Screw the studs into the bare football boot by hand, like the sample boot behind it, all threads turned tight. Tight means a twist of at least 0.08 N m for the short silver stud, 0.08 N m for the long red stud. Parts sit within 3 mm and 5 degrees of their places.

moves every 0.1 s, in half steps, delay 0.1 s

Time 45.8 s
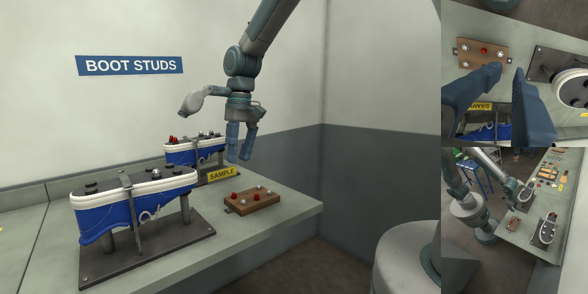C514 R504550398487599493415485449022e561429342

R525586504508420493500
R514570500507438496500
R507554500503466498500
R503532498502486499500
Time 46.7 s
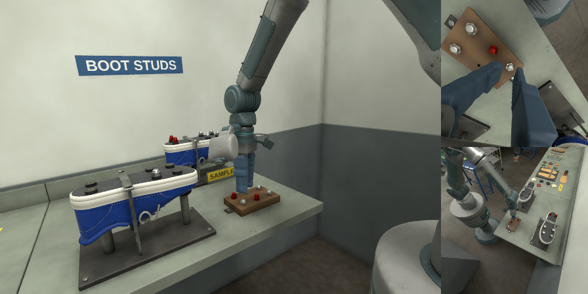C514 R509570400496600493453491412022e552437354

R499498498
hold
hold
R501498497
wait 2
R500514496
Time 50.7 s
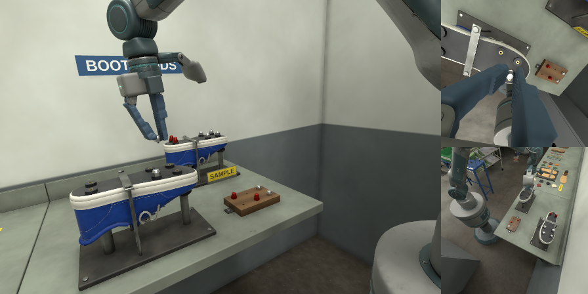C514 R458526384508599507572489569013e536438337

R467522489500470503500
R486514495
hold
R504498499500500500500
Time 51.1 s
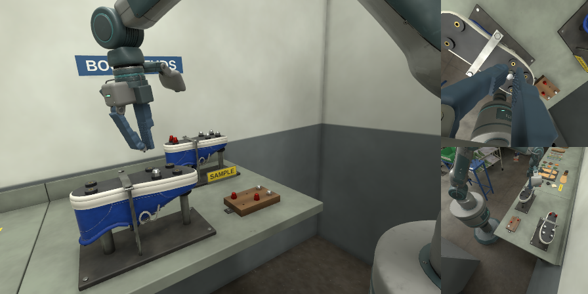C514 R452530382506600508556490582013e531441337

hold
hold
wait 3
R506496501
hold
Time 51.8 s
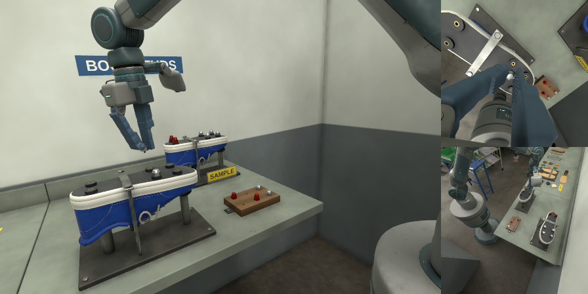C514 R452530382506599508556490582013e530441337

hold
hold
R506520508
R507540514502500499500
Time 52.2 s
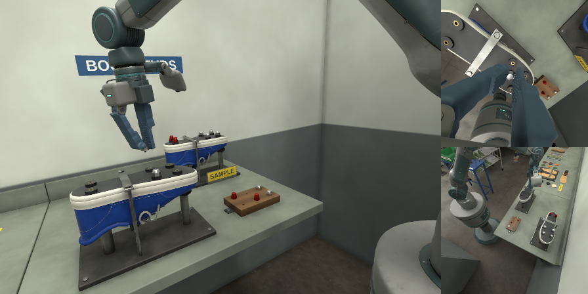C514 R452530383506599508556490582013e531441337

R507548514
R503534505
R504522499501500502500
R503514498
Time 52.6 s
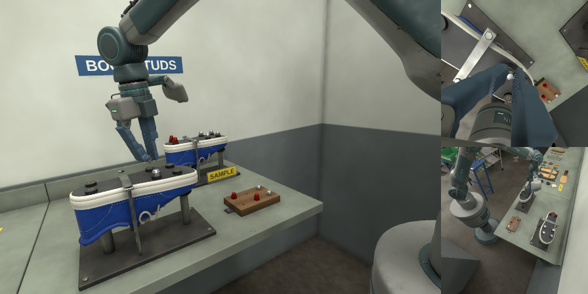C514 R453538385507599509556489582013e529443339

R504510499
R503508501
hold
R504504499
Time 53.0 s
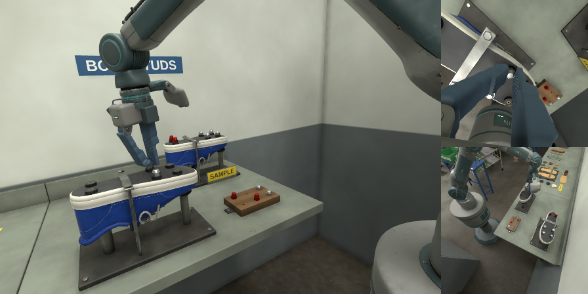C514 R453541385506599509556489582012e528443339

hold
hold
R505502497502548496500
R507500493506598494500
R506500492503626495500
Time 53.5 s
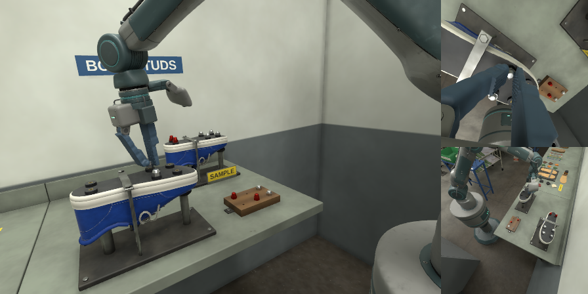C514 R453541384509599509572487568012e528444339

R505500491500628497500
R504500491498628499500
R502500492500628500500
R500500492500628500500
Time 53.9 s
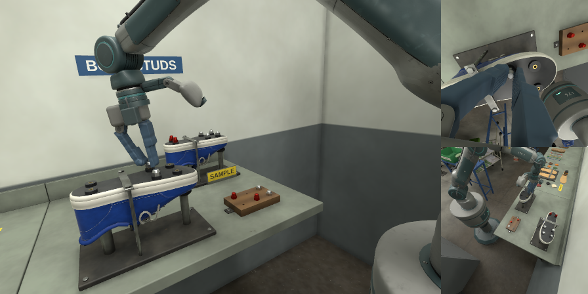C514 R453541383514599499598486487011e524448342

R499500494500628500500
R497500495498626501500
R498500497498626501500
R496500499500628500500
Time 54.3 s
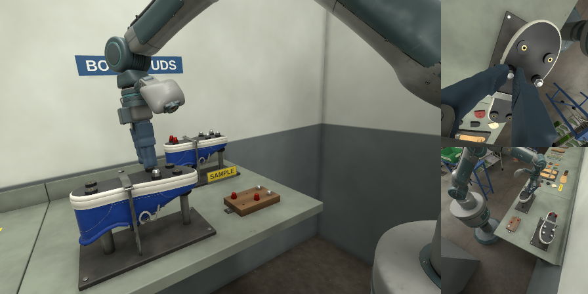C514 R452541381507599488552486415012e526448344

R497500501500628500500
R497500503500628500500
R498500504498626500500
R499500506500626500500
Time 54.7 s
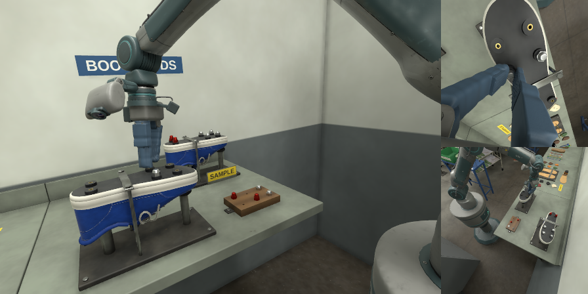C514 R450541381495599488466487407011e529445344

R501500506500628500500
R503500508500628500500
R504500508500626500500
R507500508500626500500
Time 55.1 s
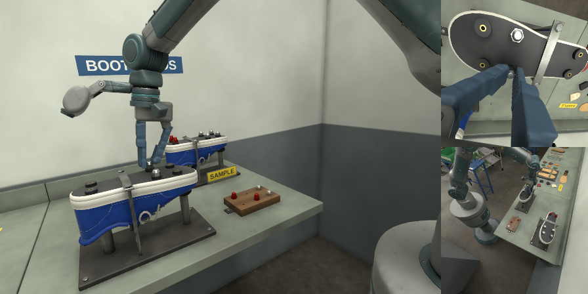C514 R449541383487599496406486468011e533441341

R508500508500628500500
R510500506500628500500
R511500506500626500500
R512500503500626500500
